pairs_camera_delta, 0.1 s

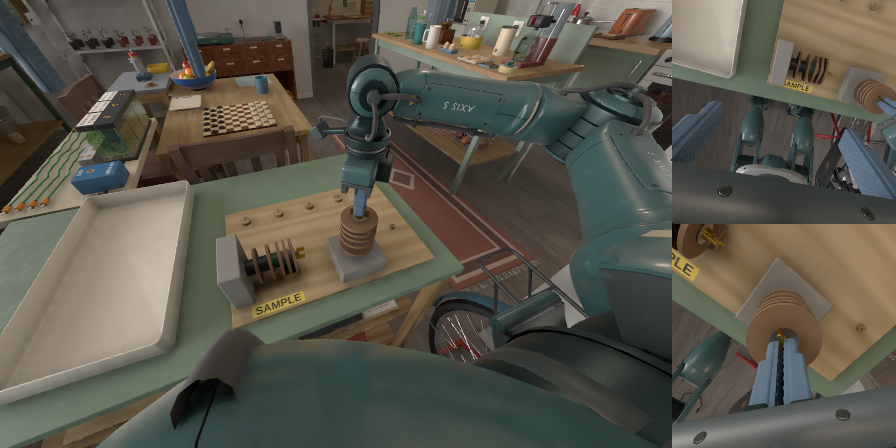R 47 -32 448, 1 69 73, 30 -69 65, 3. L -196 -145 216, 0 69 73, 93 -27 25, 110. Base. Head -22 46. Camera 480, 0 -69 -73

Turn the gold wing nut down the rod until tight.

R: position x=+0 y=+0 z=+0 rotation rx=+0.5 ry=+19.9 rz=+21.7 grip=-3 | L: position x=+0 y=+0 z=+0 | head pan=+0.0 tilt=-0.1
